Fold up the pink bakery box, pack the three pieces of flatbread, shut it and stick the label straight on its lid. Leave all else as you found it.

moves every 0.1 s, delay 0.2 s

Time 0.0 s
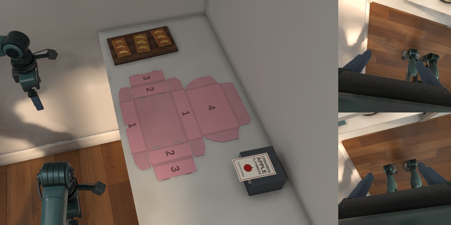C552 R436743356500600500527500404110e436699281 L394732451500600500526500403110e320690453

hold
R500498500 L500498500
R500492500e500492500 L500492500e500492500
R500484500e500483500 L500484500e500484500
R500477500e500478500 L500477500e500478500
R500473500e499477501 L500474500e500476499
R500475500e499478501 L500476500e500477499
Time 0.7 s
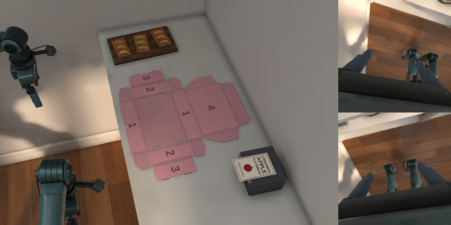C552 R436736356500600500527500404110e436693281 L394726451500600500526500403110e320684453

R500479500e500479500 L500479500e500479500
R500480500e500479500 L500479500e500479500
R500481500e500480500 L500480500e500480500
R500481500e500481500 L500481500e500480500
R500480500e500480500 L500480500e500480500
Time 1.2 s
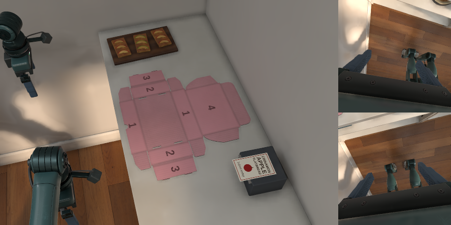C552 R436724356500600500527500404110e436682281 L394714451500600500526500403110e320673452

R500480500e500480500 L500480500e500480500
R500485500e501482499 L500485500e500483501
R500493500e501489499 L500493500e499489502
hold
hold
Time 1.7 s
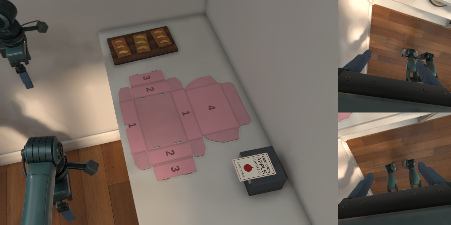C552 R436716356500600500527500404110e436672281 L394705451500600500526500403110e320663453

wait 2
L500499500
hold
L502500500500502499500
L503500500500504497500
L505500500500505495500
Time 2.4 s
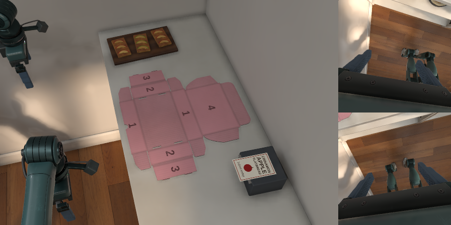C552 R436716356500600500527500404110e436672281 L394705451500600500526500403110e320664453

L507499500501507493500e495503500
L510498500501510492500e495502500
L512498500501512490500e494505501
L514498500502514488500e493508502
L516497500503515487500e493509502
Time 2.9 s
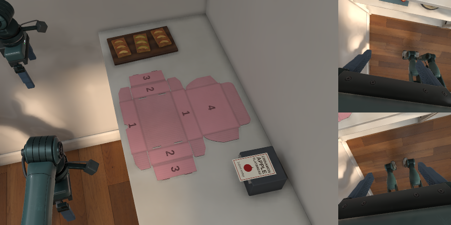C552 R436716356500600500527500404110e436672281 L397705451510600500514498401110e318665453

L519494500505517485500e492509502
L522493501506519483500e492512503
L524491501508520481500e492513503
L526488502510520479500e492514503
L527484500512521477500e493515503
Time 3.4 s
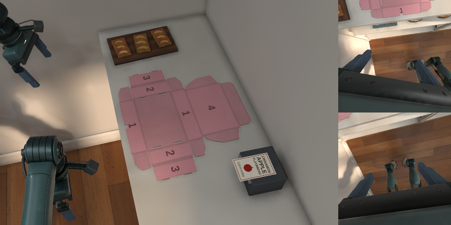C552 R436716356500600500527500404110e436672281 L408702451538592499481507402110e314671455

L529480499514522476500e494517504
L529476497517522475500e496517504
L529472495521523473500e497518504
L527466491524522471500e497520504
L525461488526521470500e499519504
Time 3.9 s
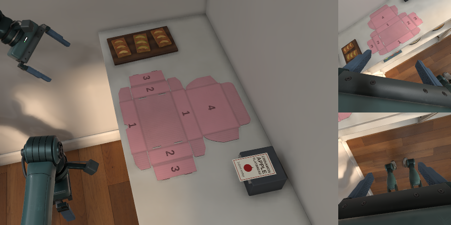C552 R436716356500600500527500404110e436672281 L423692450574568497456545422110e311680457

L522456484529520468500e502519504
L518451480532518466500e505521505
L513447476532515463500
L510450474525512463500
L511461478511509466500
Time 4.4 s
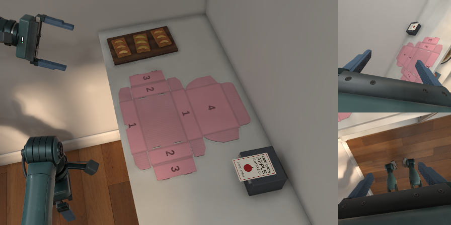C552 R436716356500600500527500404110e436672281 L434669441598518487479594474110e313690459

L516479486492508473500e524527506
L520493492483510477500
L517495492491509478500
L509488486508505475500
L499479477525500472500
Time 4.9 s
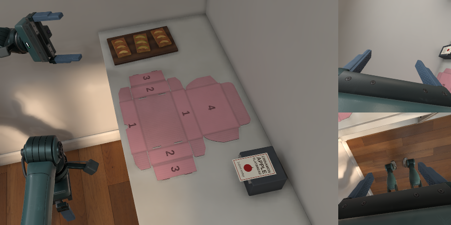C552 R436716356500600500527500404110e437672281 L442656432590465474528592474110e326705461

L492479468534497469500
L491485461537496468500
L490491455538496468500e523500500
L488498450539497468500e524496499
L487507448539499468500e522493499
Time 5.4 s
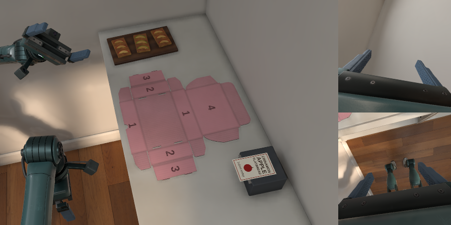C552 R436716356500600500527500404110e436672281 L440647417563442449574566517110e338706461

L489517449539501469500e523492498
R500500500 L490526451539503470500e524491497
L491533454539504471500e524489496
L493540459538505472500e521488496
L495545466538507474500e521486496
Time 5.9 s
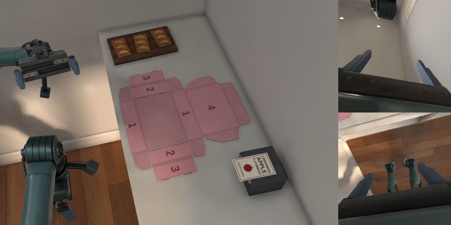C552 R436716356500600500527500404110e436672281 L433655390531463413593491537110e350702460

L497548475538508476500e518485495
L500549484537508478500e518484494
L502549491537509480500e516483494
L503548499536510482500e516482493
L503544506535511485500e516481492
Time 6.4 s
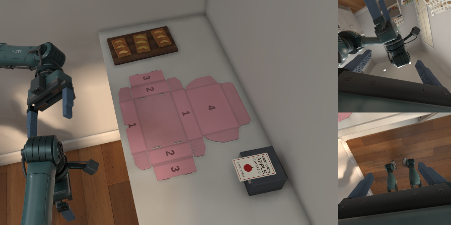C552 R436716356500600500527500404110e436672281 L431679376512518402577436497110e360694457

L504541512535512487500e516481491
L504537517535513489500e513479491
L504531522533512492500e511479491
L503524525531512494500e511479490
L504519527530511495500
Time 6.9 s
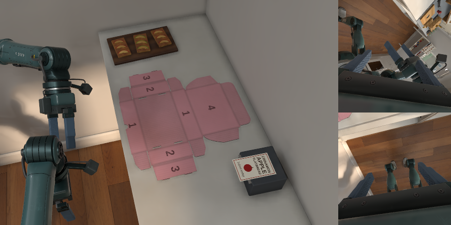C552 R436716356500600500527500404110e436672281 L433702381504572430551439440110e367683453

L503513528528510497500
L503508527525508498500
L502504526522506499500e505484492
L502500524519505500500e503484492
L501498520516504500500
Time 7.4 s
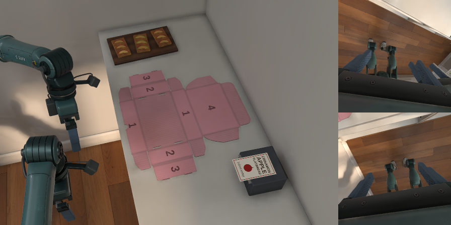C552 R436716356500600500527500404110e436672281 L435709396501596473533475409110e372675448

L501498516513503500500
L501497512510502500500
L501497509507502500500
hold
L500500502
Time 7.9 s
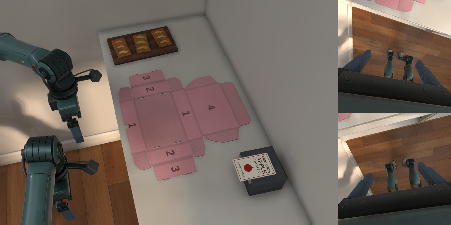C552 R436716356500600500527500404110e436672281 L436708405500600498527498404110e373670445

hold
hold
hold
hold
B502503500
B504507500
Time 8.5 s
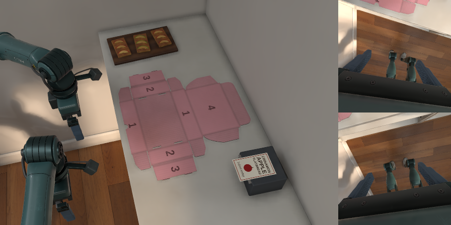C552 R436716356500600500527500404110e436672281 L436708406500600500527499404110e373670445

B507513500
B510518499
B512522499
B514526499
B516529499
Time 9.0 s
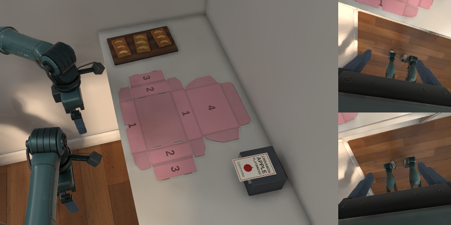C552 R438716363500600500527500404110e438672289 L438708414500600500527500404110e375670453

B518532499
B520535499
B521537499
B521538498
B521537498
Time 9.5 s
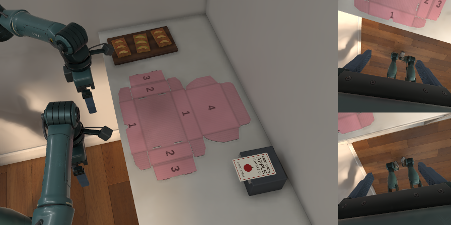C552 R443716383500600500527500404110e443672308 L443708433500600500526499403110e381670472

L500500499 B521537499
B520536499
B519535499
B518532499
B516529499
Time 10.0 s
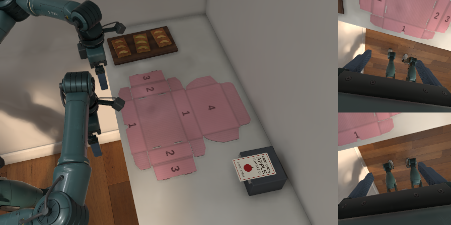C552 R448716404500600500526500403110e448672329 L449708454500600499526499403110e387670494

B514526499
B512522499
B510517499
B507512500
B504508500
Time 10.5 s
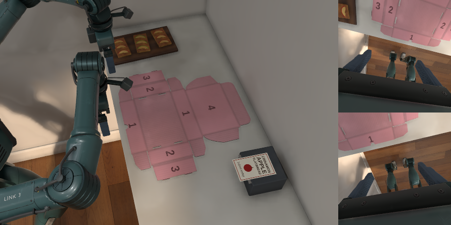C552 R452716418500600500526500403110e452672343 L453708469500600499525499403110e391670508

L499499499501500500500
hold
L500500499
hold
hold
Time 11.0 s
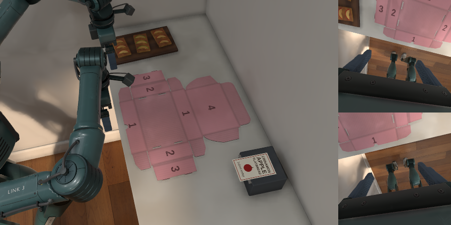C552 R453716420500600500526500403110e452672345 L453708470500600500525500403110e391670510

R515513508505500501460 L510516512498497498460
R531526516511500503460 L521531523496494496460
R539533520513500504460 L526540530495492495460
R538531521514500504460 L526539529495492494460
R536530520514500503460 L524538528496492494460
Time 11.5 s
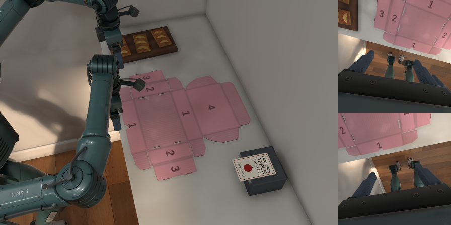C552 R463725426496599513525513404087e455681344 L460719478505600496532494405088e391677513

R537531520514500503460 L524538528496492494460
R538532521513500503460 L525539529496493494460
R537531521513500503460 L525538529495493494460e502517502
R536530520514500503460 L524538528495492495460
R535531520514500503460 L524538527496492495460
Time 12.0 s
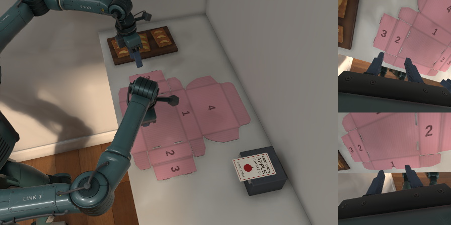C552 R483741436490593536524537410042e456696348 L474739493516598488544482412043e391687516

R529533518511500502467 L521540521497494495466
R520536516508500501500 L515540513498496496500
R509537512 L509540503
R502536509 L505537496499499499500
R499530505 L502530496
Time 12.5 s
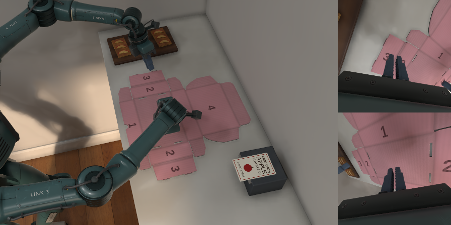C552 R496759444487585551522553418000e453709359 L483761502524596485551475418000e395698514

R499523502500501500500 L500522498
R498512498 L498512497
R496510495 L496510494
R493510489 L492510489
R489510484 L488510483
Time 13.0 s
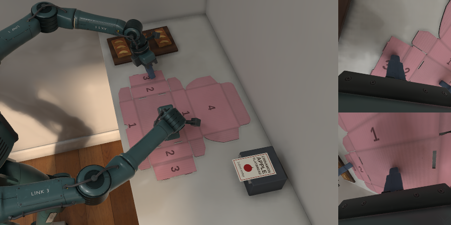C552 R495767445488584553522554419000e452714360 L483768500526595485551473418000e395702514

R486510479 L485510477
R484510475 L483510474
R481510472 L481511471e492496505
R479511470 L479511469
R478511469 L477512467
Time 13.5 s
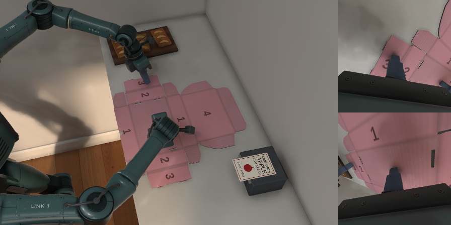C552 R489766436489584554522555419000e455715343 L477768491527595486551473418000e391700517

R478511469 L477511467
R477511469497499502500 L477511466
R477511469 L477511467
R478511470e494498468 L477511468
R481511473 L479511472
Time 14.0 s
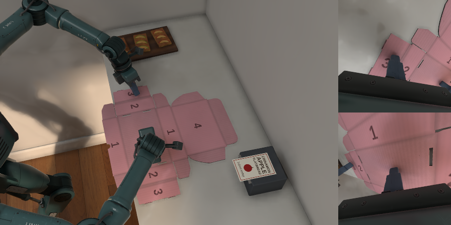C552 R479766421489584554522555419000e453715324 L467768477527595486551474418000e388698519

R487510482 L486511481
L492511490
R496510496
hold
R496510497 L495507494500501502500
R497513498 L490491489503503501500
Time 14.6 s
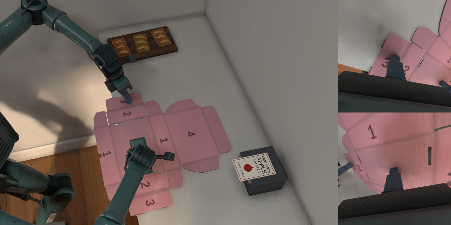C552 R474767415488584553522555419000e452714316 L462768470526595485551473418000e387698519

R497516499 L483474482507506499500
R497518500 L477473472509507497500e502481498
R497520500 L472485462509506496500
R497521500 L468495456508506497500
L468497455508506497500
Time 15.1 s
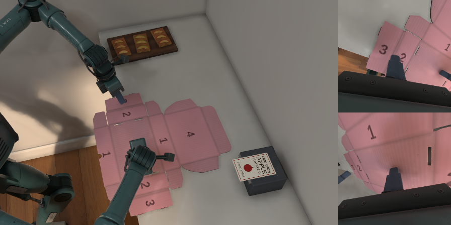C552 R474767415488584553522555419000e451714316 L453759461528596493543481412000e388692518

L469497456508506497500
L469497456508506497500
L470500456509507496500
L472506459509507496500e544496455
L484524473507505497500e535508461
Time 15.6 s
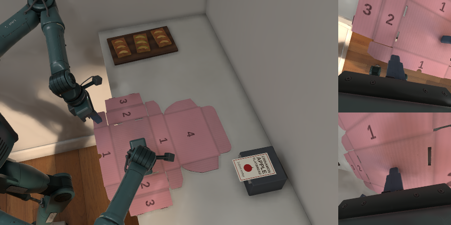C552 R474767415488584553522555419000e451714316 L437757440535594503533491406000e400689509

L498541489505503498500
L510541501502502500500
L517528505
L517512505
L512501503
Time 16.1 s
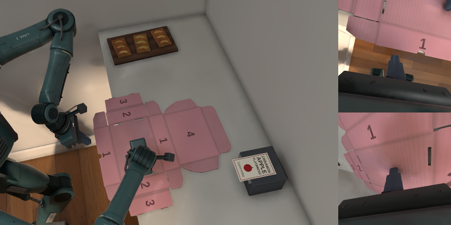C552 R474767415488584553522555419000e451714316 L432771428541591511525501403000e415696494

L507493502500500501500
L507489502499500502500
L509486503499500502500
L511483503498500502500
L515481503497500503500
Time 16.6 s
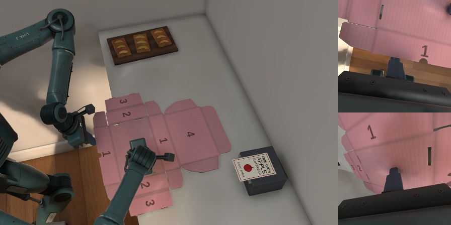C552 R474767415488584554522555419000e451714316 L435770429538592510524501403000e414694495

L518480504495500505500
L523482505493500506500
L526485506492500506500
L527491507492500506500
L528497508493500505500
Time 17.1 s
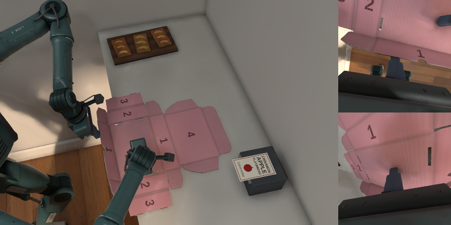C552 R474767415488584554522555419000e451714316 L441761431528596503524495403000e409689501

L527504508495500503500
R496521500 L525509507
L521513506
L517515505
L512513504
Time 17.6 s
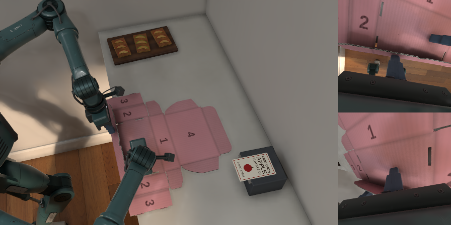C552 R474767415488584554522555419000e451714316 L452761433522597494525489404000e408692502

L508510503
L498500501
L486490498499500500500
L469489499497501503500
L459494505495501506500
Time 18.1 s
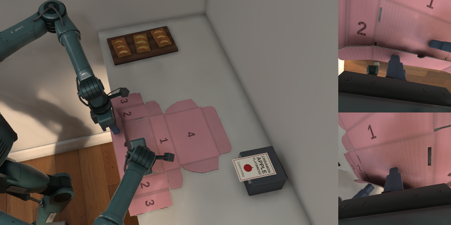C552 R474767415488583554522555419000e451714316 L453761433522597494524489404000e407692503

L461503517494502508500e470502526
L467511527494502509500e464505528
L467517526494502509500
L469519522494501508500
L489513530494501505500
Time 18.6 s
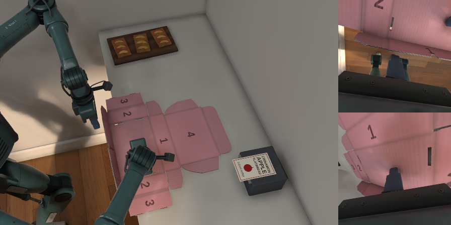C552 R474767415488583554522555419000e451715316 L434762441511598485524483404000e392694516

L514505540495500502500
L538500536496500500500
L551497522
L551493502499500500500e531495485
L544493487
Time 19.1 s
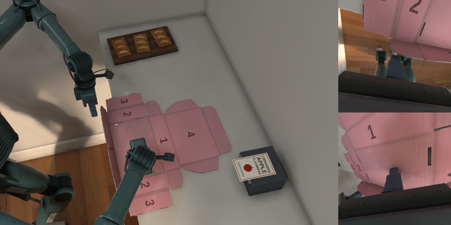C552 R474767415488584554522555419000e451715316 L437765456505597475524475406000e383697521

L533493476
L522496473
L511500472
L504503473
L497506476
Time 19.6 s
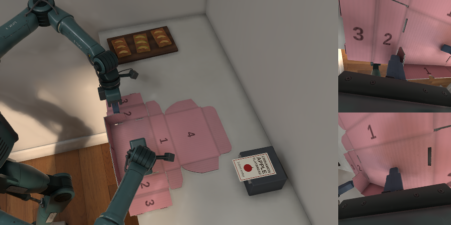C552 R474767415488584554522555419000e451714316 L454761447505597475524475406000e399695511

L492507479
L491507485
L493506491
L497504497
L501502502
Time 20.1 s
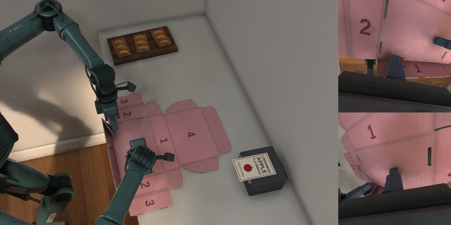C552 R474767415488584554522555419000e451714316 L451764436506597475524475406000e403696508

L510497514
L516493527e492494506
L511494533
L501498534
L489502534499500500500
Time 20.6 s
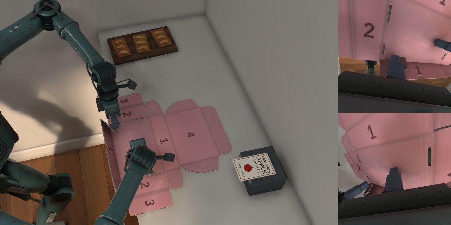C552 R474767415488584554522555419000e452715316 L453762441506597475524475406000e401695509

L481507530498500500500
L486506518
L496503506
hold
hold
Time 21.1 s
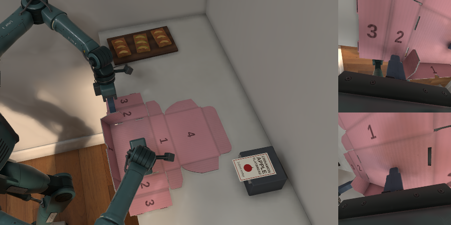C552 R474767415488584554522555419000e452715316 L448763456506596473524473407000e388696518

hold
hold
L502502501
L503503502
L503503501
hold
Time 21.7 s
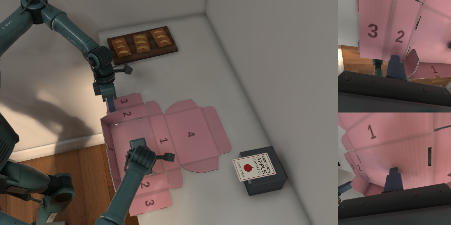C552 R474767415488584554522555419000e452715316 L448763456506596473524473407000e388696518

hold
hold
L488505502502497490500
L475508503504494480500
L471510502504492475500
L477513500503492475500
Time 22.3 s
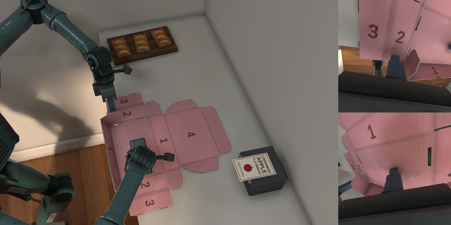C552 R474767415488583554522555419000e452715316 L445764457516596476524473407000e380697522

L488519498503493477500
L499525498503494478500
L511524500503495481500e497530498
L522519503502496487500e505525496
L525508505501497493500
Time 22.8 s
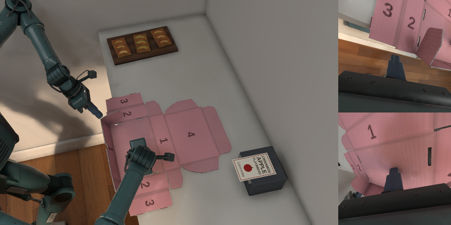C552 R474767415488584554522555419000e452715316 L437773456557581486523467408000e368709525

L517495504501499497500
L507485501503500500500
L504482498505500501500
L507481494508500502500
L509482490511500503500
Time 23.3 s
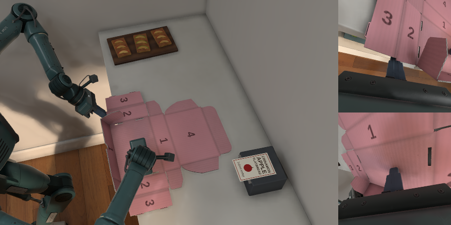C552 R474767415488584554522555419000e452715316 L444773457565575490523468408000e371711524

L510485487513501503500
L510490485513501503500
L510495485512500503500
L508498487509500503500
L506502495503500501500
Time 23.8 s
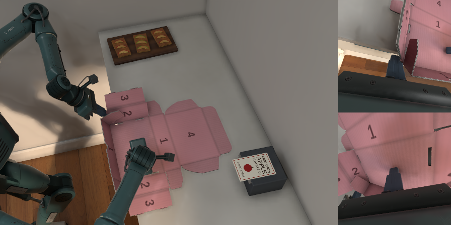C552 R474767415488584554522555419000e452715316 L446765451561579506524489403000e390707517

L502505509493500498500
L495498513486501502500e462492522
L483479505485503512500e466477519
Re500506504 L486463488486506519500e488469507
L507460475487507522500
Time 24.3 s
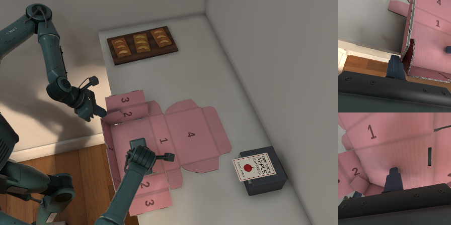C552 R474767415488584554522555419000e452715316 L445763452558581501524484404000e383703521

R497515500 L531470469487506522500
R499503500 L545488469487506522500
R500486496496500501500 L548508474488506520500
R499467486493500499500 L545522478490505517500
R494457474492499498500 L536532483493504511500
